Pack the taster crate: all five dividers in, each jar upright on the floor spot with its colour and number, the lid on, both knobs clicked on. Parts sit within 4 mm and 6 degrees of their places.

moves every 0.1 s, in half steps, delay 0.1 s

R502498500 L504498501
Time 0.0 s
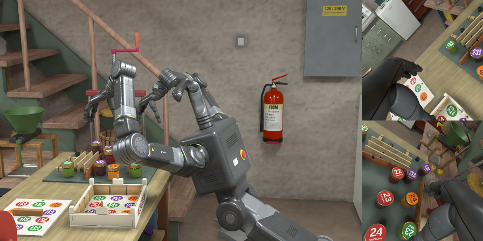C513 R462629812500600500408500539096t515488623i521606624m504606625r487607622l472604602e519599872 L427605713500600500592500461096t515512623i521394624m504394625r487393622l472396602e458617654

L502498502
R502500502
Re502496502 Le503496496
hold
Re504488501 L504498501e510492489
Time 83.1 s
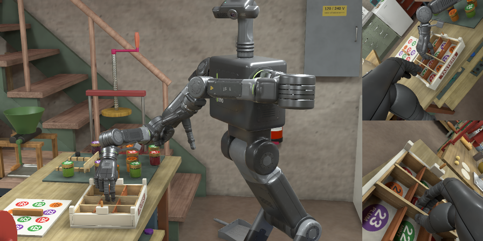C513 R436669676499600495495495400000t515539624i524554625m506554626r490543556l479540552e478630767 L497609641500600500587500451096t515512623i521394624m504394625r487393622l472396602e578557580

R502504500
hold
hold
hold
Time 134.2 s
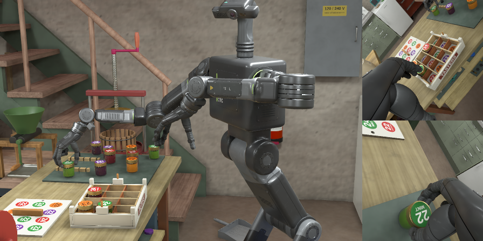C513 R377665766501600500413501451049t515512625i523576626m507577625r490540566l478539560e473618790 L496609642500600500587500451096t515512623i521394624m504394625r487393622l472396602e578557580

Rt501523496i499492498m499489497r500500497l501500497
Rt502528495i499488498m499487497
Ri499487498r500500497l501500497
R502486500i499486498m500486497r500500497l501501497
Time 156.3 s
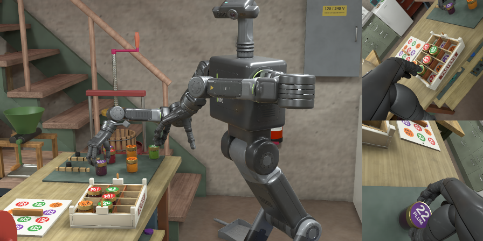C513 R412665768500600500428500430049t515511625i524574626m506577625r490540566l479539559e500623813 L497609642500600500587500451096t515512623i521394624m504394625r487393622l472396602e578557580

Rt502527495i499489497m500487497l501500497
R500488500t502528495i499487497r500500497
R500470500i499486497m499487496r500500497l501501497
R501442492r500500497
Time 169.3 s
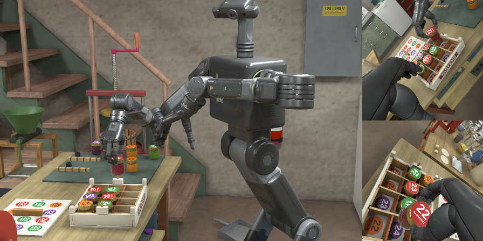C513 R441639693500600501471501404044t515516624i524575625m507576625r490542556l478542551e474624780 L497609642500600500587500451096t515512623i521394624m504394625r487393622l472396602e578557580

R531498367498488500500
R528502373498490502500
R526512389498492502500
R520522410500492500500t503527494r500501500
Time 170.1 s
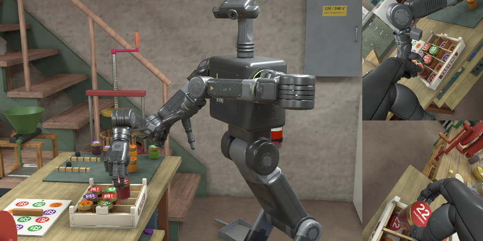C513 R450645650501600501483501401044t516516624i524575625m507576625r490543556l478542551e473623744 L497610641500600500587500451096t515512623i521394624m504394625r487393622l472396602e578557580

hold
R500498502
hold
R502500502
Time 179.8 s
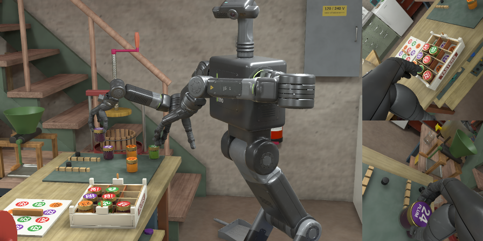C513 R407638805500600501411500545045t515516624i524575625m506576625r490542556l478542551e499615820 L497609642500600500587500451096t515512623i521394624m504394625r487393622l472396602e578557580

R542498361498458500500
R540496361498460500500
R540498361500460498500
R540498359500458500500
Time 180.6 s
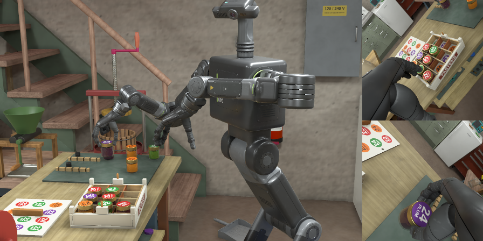C513 R424639748500600501401500489045t515516624i524575625m506576625r490543556l478542551e492623808 L497609642500600500587500451096t515512623i521394624m504394625r487393622l472396602e578557580

R542498363498464500500
R539498364500466500500
R536500372500468500500
R534510388498474500500
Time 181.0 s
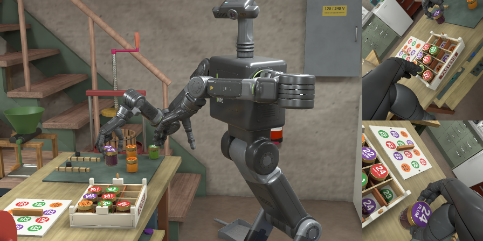C513 R432639720500600501407500463045t515516624i524575625m506576625r490543556l478542551e484628792 L497609642500600500587500451096t515512623i521394624m504394625r487393622l472396602e578557580

R528522413498480500500
R519532446498486500500
R508536477
R503532496
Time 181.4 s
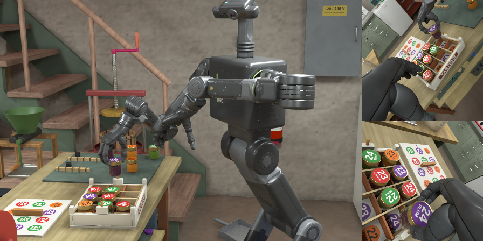C513 R437643701500600501414500449045t515516624i524575625m506576625r490543556l478542551e482631779 L497609641500600500587500451096t515512623i521394624m504394625r487393622l472396602e578557580

hold
hold
hold
R502498502
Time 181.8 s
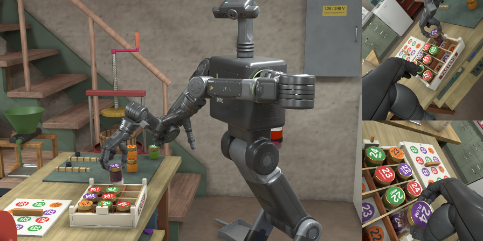C513 R438648700500600500414500449045t515516624i524575625m506576625r490543556l478542551e484632780 L497609642500600500587500451096t515512623i521394624m504394625r487393622l472396602e578557580

R502500502
R500512500
R500528500
R500548500
R500560500
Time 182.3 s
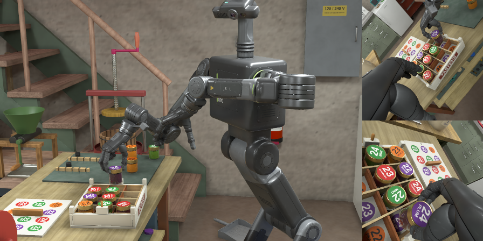C513 R438651700500600500414500449045t515516624i524575625m506576625r490543556l478542551e485633780 L497609641500600500587500451096t515512623i521394624m504394625r487393622l472396602e578557580

R500560502
R500548502
R502532502
R502518500
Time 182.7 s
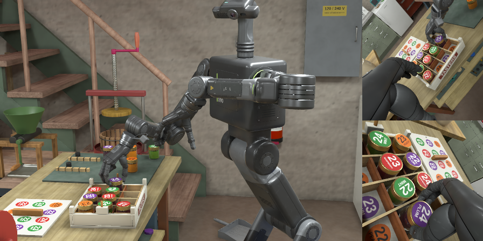C513 R437663700500600500414500449045t515516624i524575625m506576625r490543556l478542551e490635782 L497609642500600500587500451096t515512623i521394624m504394625r487393622l472396602e578557580

hold
R500500500
hold
hold
hold
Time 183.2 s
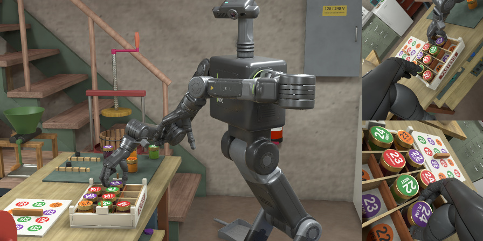C513 R437665700500600500414500449045t515516624i524575625m506576625r490543556l478542551e491636782 L497609642500600500587500451096t515512623i521394624m504394625r487393622l472396602e578557580

Rt502514498i499493499m500493499
R502498502t501500500i500499500m500499500
R502496502t500499500i500501500m500501500
R500492502t500499500i500502500m500502500
R500478500t499499500i500502500m500502500
R500458498t500498500i500503500m500503500
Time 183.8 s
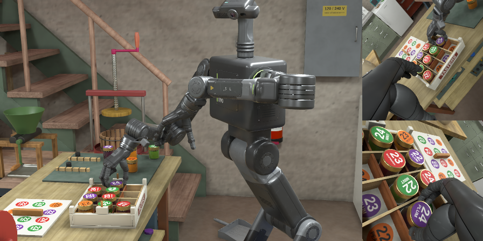C513 R438664700500600500414500449049t515513624i524577625m506578625r490543556l478542551e491636782 L497609641500600500587500451096t515512623i521394624m504394625r487393622l472396602e578557580

R500430500500498500500t500492500i500508500m500508500r500498504l500499503
R499406506500494500500i500508500m500508500e460472500
R497392534500486500500t500495500r500498507l501498506
R494390564500478500500t500499500r500500504l500499503
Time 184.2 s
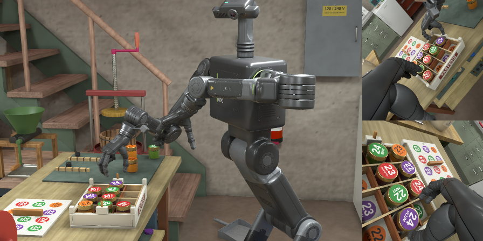C513 R437649701500600500416500446064t515507625i524585625m506585625r490541559l478541553e485633781 L497609641500600500587500451096t515512623i521394624m504394625r487393622l472396602e578557580

R494410600500472500500r500500504l500500503
R495434625500470500500t500501500l500500502
R500462640500468498500r500500502
R506478643500466498500r500500502e560434635
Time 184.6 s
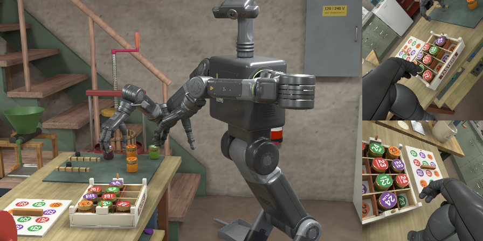C513 R436633722499600500428499431065t515507625i524586625m506586625r490541564l478540558e482622798 L497609642500600500587500451096t515512623i521394624m504394625r487393622l472396602e578557580

R512490642500466498500l501500501e579436626
R518498641500468500500r500499501e591448601
R523512637500468500500r500499501e598476570
R526528632500468500500l500499501e599508540
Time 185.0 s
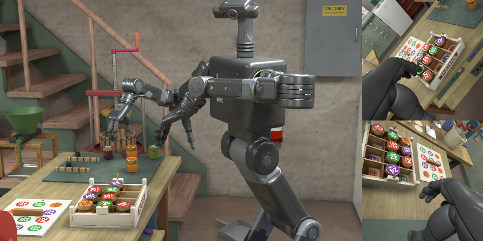C513 R439631751499600500446499416064t515507625i524586625m506586625r490541565l479540559e497610824 L497609642500600500587500451096t515512623i521394624m504394625r487393622l472396602e578557580

R528552618502470498500e589526516
R527574601502472498500e576530504
R522586568502476498500
R514586541502482498500l501500500
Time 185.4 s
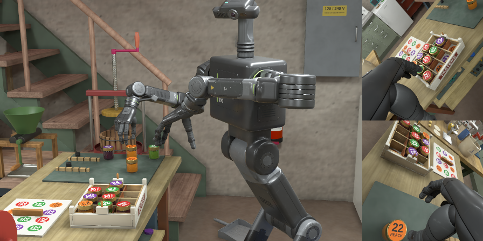C513 R444643774499600499465499406064t515507625i524586625m506586625r490540566l478539560e516613829 L497609642500600500587500451096t515512623i521394624m504394625r487393622l472396602e578557580

R507570517502488498500
R501552506500492500500
R500528500500496500500
hold
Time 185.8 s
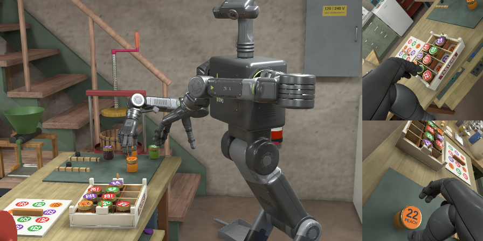C513 R446656778500600500473499404064t515507625i524586625m506586625r490540566l479539559e521616827 L497609642500600500587500451096t515512623i521394624m504394625r487393622l472396602e578557580

R500500498
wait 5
R498500500
hold
hold
R500498498
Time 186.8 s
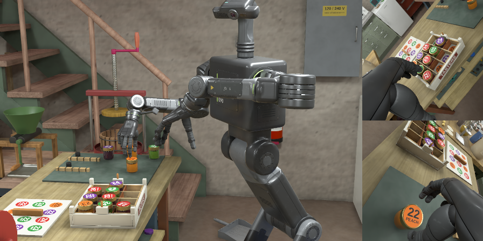C513 R445657778500600500473500404064t515507625i524586625m506586625r490540566l479539559e521617827 L497609642500600500587500451096t515512623i521394624m504394625r487393622l472396602e578557580

hold
R500504498
R500516498
R500526498
R500534500
R500532498500498500500
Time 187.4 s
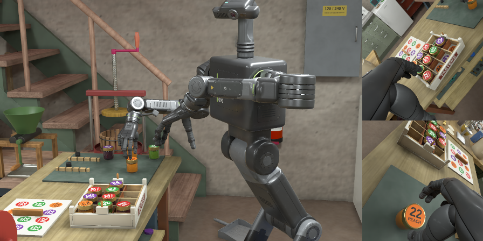C513 R446660777500600500473500404064t515507625i524586625m506586625r490540566l479539559e521618826 L497609642500600500587500451096t515512623i521394624m504394625r487393622l472396602e578557580

R500524498
R498512498
hold
hold
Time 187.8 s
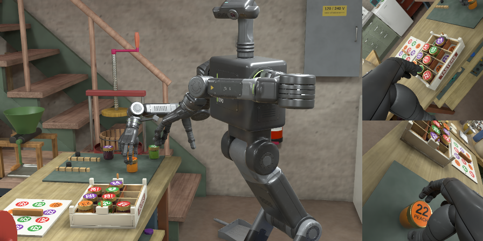C513 R446665777500600500474500404064t515507625i524586625m506586625r490540566l479539559e521619825 L497609642500600500587500451096t515512623i521394624m504394625r487393622l472396602e578557580

R500498500
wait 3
Rt500505500i500494500m500495500
hold
Rm500495500
Rt500504500i500495500m500495500
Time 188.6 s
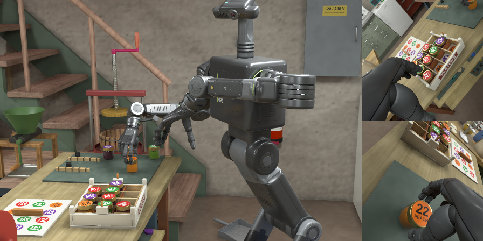C513 R446665778500600500473500404057t515510625i524582625m506583625r490540566l479539559e522619825 L497609642500600500587500451096t515512623i521394624m504394625r487393622l472396602e578557580

Rt500504500i500495500m500495500
Rt500504500i500495500m500495500
Rt500504500i500499500m500495500
Rt500501500m500499500
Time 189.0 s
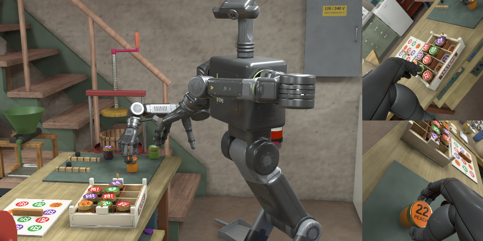C513 R446665777500600500473500404048t515514625i524576625m506577626r490540566l479539559e522619825 L497609642500600500587500451096t515512623i521394624m504394625r487393622l472396602e578557580

Rt500510499i499495500m500496499r500500499l500500499
Rt501520496i499490498m500491497r500500497l500500497
Rt502526494i499487498m500488496l501500497
Rr500500497
R500488498t502526494i498486497m500486496r500500497l501501497
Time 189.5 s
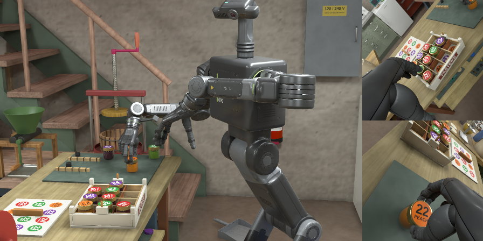C513 R446665778500600500473500404044t515517624i524575625m506576625r490540563l479539557e522619825 L497609642500600500587500451096t515512623i521394624m504394625r487393622l472396602e578557580

R500468498
R497442491r500500497
R495418481500498500500r500501497l500500498
R491408456500494500500
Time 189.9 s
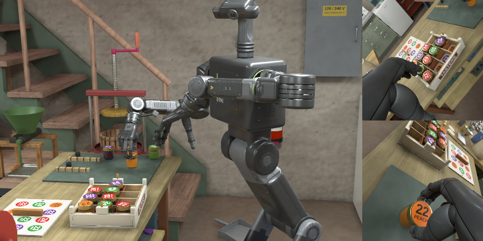C513 R445657777500600500474500404044t515516624i524575625m506576625r490540560l479540554e521618826 L497609642500600500587500451096t515512623i521394624m504394625r487393622l472396602e578557580

R484410421500494500500r500501497l500500498
R483426390500494500500
R484448372500494500500
R491470363500492500500r500501499l500501499e408498457
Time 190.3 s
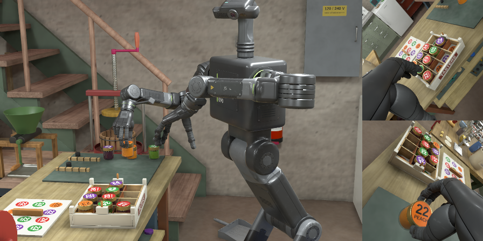C513 R443641760500600500478500402044t515516624i524575625m506576625r490541557l479540552e508612827 L497609642500600500587500451096t515512623i521394624m504394625r487393622l472396602e578557580

R502486359500492500500e417524434
R514494356498492500500e428542416
R522498358498494500500r499501499l500501499e438548405
R532500361498494502500e449548401
